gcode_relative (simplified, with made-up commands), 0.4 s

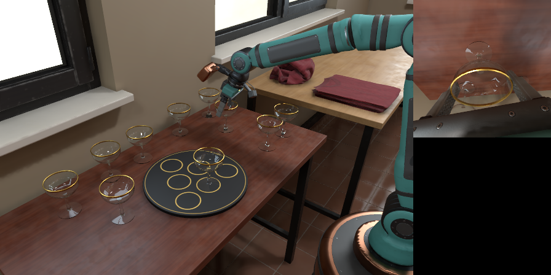R 746 191 852, 33 11 -94, -34 94 0, 91. Camera -98 1020 1428, 65 -56 -52, -66 -75 -1

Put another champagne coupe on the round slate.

G91 G1 X-12.9 Y22.4 Z49.8 A0.0 B0.0 C0.0 S84.3
